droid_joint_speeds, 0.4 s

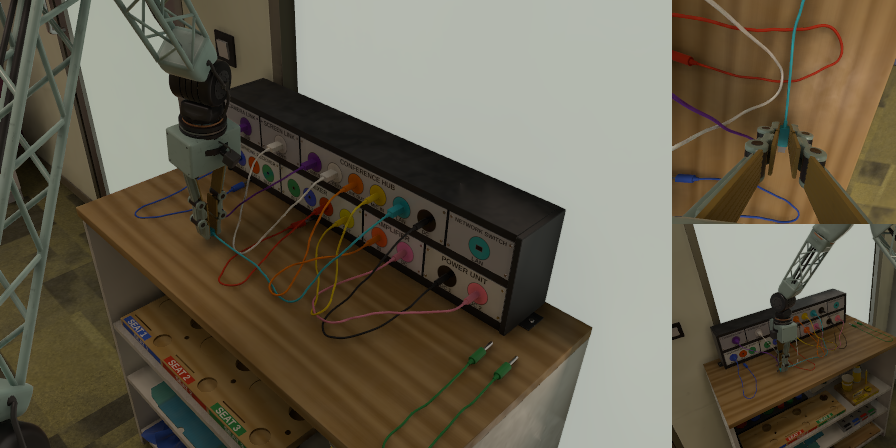R joints 56 34 109 11 33 -66, 476 -594 47, 13 0 -99, -3 100 -1, 14. Torso joints 49. Base. Camera -547 -4 817, 61 -57 -56, -69 -73 0

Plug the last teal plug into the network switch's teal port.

[0.16, -0.20, 0.09, -0.07, 0.05, 0.42, 1.00, 0.000, 0.000, 0.000, 0.000]
